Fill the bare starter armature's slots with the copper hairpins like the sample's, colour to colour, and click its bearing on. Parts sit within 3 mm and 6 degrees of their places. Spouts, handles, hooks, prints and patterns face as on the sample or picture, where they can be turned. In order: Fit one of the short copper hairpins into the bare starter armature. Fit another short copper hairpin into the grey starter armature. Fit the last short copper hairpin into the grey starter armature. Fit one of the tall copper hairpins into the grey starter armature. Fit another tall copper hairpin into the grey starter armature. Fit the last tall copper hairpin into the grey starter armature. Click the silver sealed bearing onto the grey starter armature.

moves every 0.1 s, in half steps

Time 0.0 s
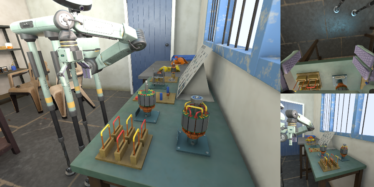C521 R427542401500600500540500592120e495503458

hold
B505499500
B518496500
B534493500
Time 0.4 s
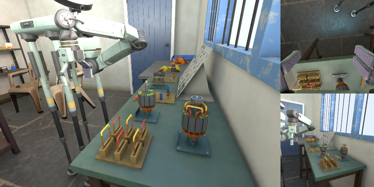C521 R429542400500600499540500592120e497503456

B544490500
B546490500
B539491500
B524495500
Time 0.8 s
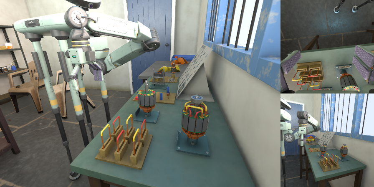C521 R446543388500600500540500592120e512503445

hold
hold
hold
hold
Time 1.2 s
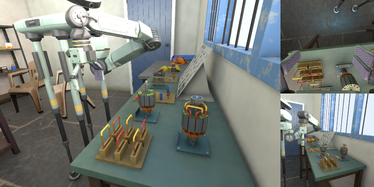C521 R446542388500600500540500592120e514503444

hold
hold
R518500488500494500460
R540500472500486500460
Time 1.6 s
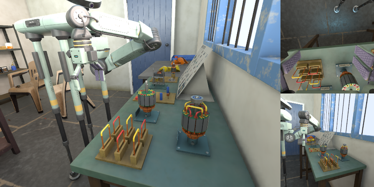C521 R449543386500600500537500593119e514503444

R561500456500464500460
R572500448500444500460
R581500444502428500460
R581500444502426500460
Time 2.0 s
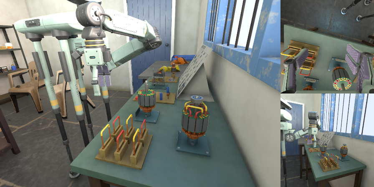C521 R462543377499600501503499600092e514501447

R581502442500424498460
R579504442500424498460
R581506442500424500460e500514480
R579510444500426500460e503524473
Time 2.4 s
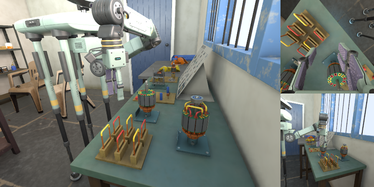C521 R480543363498600502445497584051e513500445

R579516442500422500463
R577522445500424498500
R573532447500428498500
R564544453500436500500
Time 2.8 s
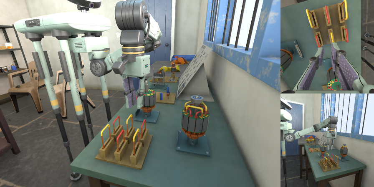C521 R496549352497600502410497544018e512503440

R544548465500456500500
R523544481498478498500
R507526493498492498500
hold
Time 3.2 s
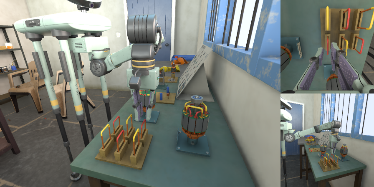C521 R501556349497600501405497530018e513507437

hold
hold
hold
R498512500501500504500
R498524500501500506500
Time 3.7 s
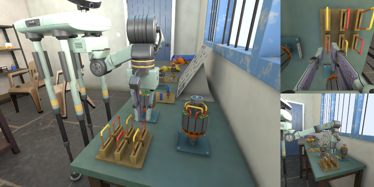C521 R501557349496600501405496530018e513507437

R500530500501500506500
R500524500
R498516500
hold
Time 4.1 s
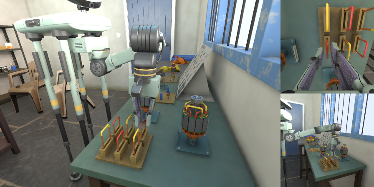C521 R501562349494600502405493529018e514510437

hold
R500498500500500500482
hold
R500500500
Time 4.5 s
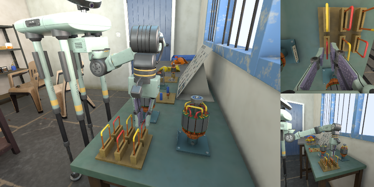C521 R501562349494600502405494529015e514510437

hold
hold
hold
hold
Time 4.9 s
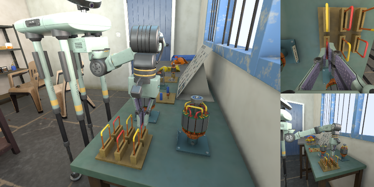C521 R501562349494600501405494530004e514510437

hold
hold
hold
R500476500
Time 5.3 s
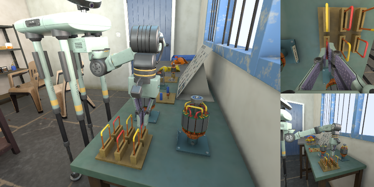C521 R501562349494600502405493529003e514510437

R500448500500498500500
R500416502500492500500
R501398506500482500500
R503388514502464500500
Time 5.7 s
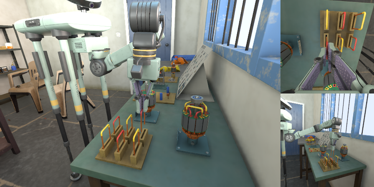C521 R501550349493600501404493526003e511503437

R503390524502450500500
R505394540500442498500e489458530
R508404555500442498500e498466545
R512420575500440500500e508474562
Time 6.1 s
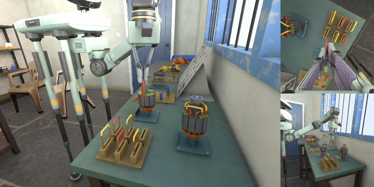C521 R501527355494600498401494490003e508494443

R515436589502438500500e513478577
R517458603502438500500e516484595
R517476609502440500500e521500598
R517494611502442500500e518508605
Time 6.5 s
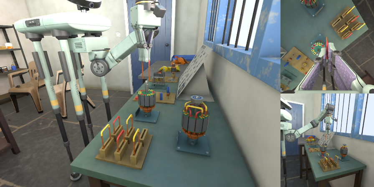C521 R505515374496600496414495449003e512490462

R515512603502444502500
R513544581502450502500
R509568557502458502500
R506570529502474502500
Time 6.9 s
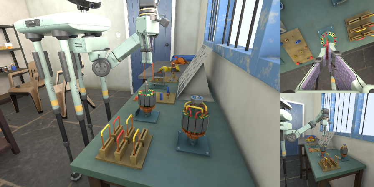C521 R508522394498600495443495418003e513492482

R502558512500486500500
R500532502
R500512502
hold
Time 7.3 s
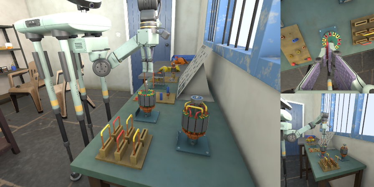C521 R508530396498600495448495415003e514495485

hold
R500510498504500499500
R500522498506500499500
R500524498
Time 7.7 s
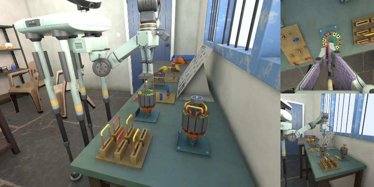C521 R508532396499600498448497415003e514495484

R500520500
R500518500
R500520500
R500526500
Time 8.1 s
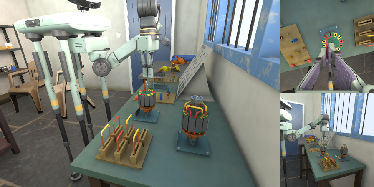C521 R508535396499600498448498415003e515496485

R500534500
R500540500
R500542502
R500542502
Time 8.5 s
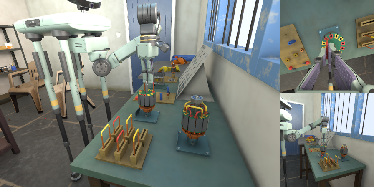C521 R508542396499600498448498415003e516499485

R500542500
R500538500
R500534500
R500522502
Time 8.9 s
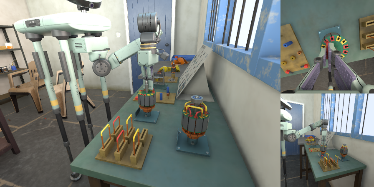C521 R508549396499600498448498415003e518501486

hold
hold
R500508502
R503502504502500502510
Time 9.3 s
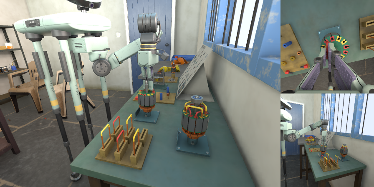C521 R508549396499600497448497415003e518501486

R503500504502500502503
R502500502500500500500
hold
hold
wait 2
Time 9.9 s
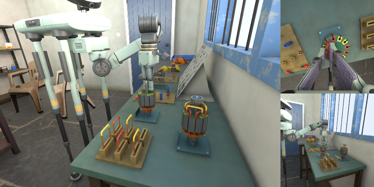C521 R508549396499600498448498415008e518501486

R500474500
R500448498e495484493
R497428496500502500500e491478487
R492424491500506500510
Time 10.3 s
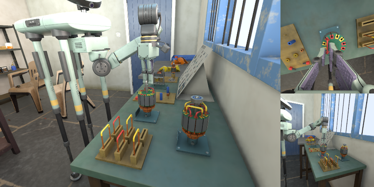C521 R508540396499600498447497415008e516498485

R476438472500520500500
R457458447500538500500
R441482426502556500500
R431498415502570500500
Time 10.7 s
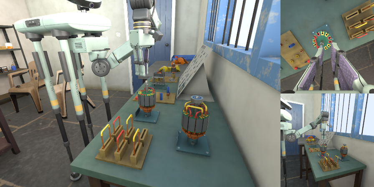C521 R500530386498600499428498431018e515495472

R428512412500574498500
R430524411498576498500
R433542417498576500500
R441560428500574500500
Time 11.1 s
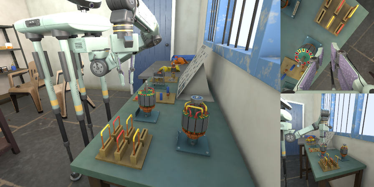C521 R485535368498600500402498479018e514499450

R455582443500572500500
R467594457498568500500
R483582477498546500500
R492560491498524500500
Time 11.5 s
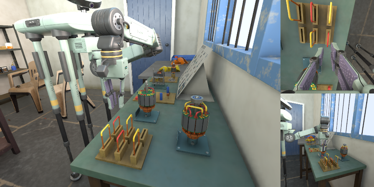C521 R478552359499600501403498524018e515510439

R498532500
R500510502498502500500
hold
R500500500
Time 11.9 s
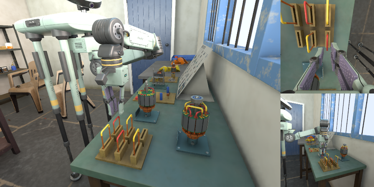C521 R478556359499600500404499528018e516512439

R500502500
R500512500500500502500
R500522498
R502528500502500502500
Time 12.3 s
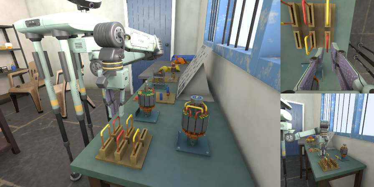C521 R478559359498600500404498528018e516514439

R500528500
R500518500
hold
hold
R500500500500500500482
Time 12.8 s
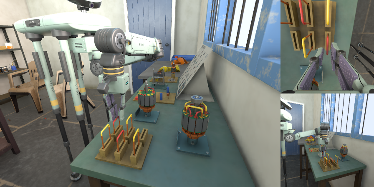C521 R478562359497600501404497528018e517515439

hold
hold
hold
hold
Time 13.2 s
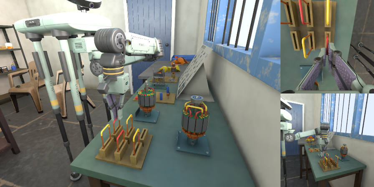C521 R478562359497600501404497528004e517516439

hold
hold
hold
hold
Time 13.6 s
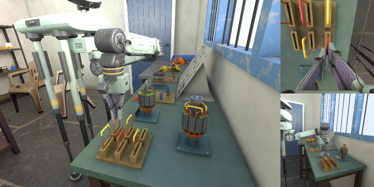C521 R478562359497600501404497528003e517516439

hold
R500474500
R500446500
R503414504498498500500e488464500
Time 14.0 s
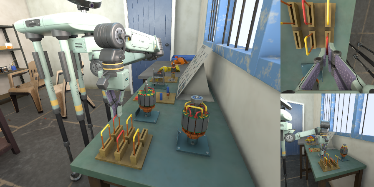C521 R478557359497600501404497528003e516513439

R506398511500494500500e487458505
R515396526500490498500
R524400542500486498500
R538418562502484498500
